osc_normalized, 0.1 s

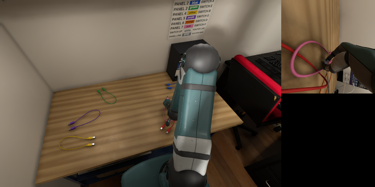R 474 -195 815, 19 -61 -77, 95 30 0, 1, tips 15 34 125, 16 57 126, 7 44 71. Base. Head -15 49. Camera 16 153 1562, 64 -17 -75, -26 -97 0

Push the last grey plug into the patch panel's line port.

[0.013, -0.003, 0.000, 0.113, 0.017, -0.085, 1.00, 0.000, 0.000, 0.000, 0.000, 0.000, 0.000, 0.000, 0.000, 0.000, 0.000, 0.000, 0.000, 0.000, 0.000]
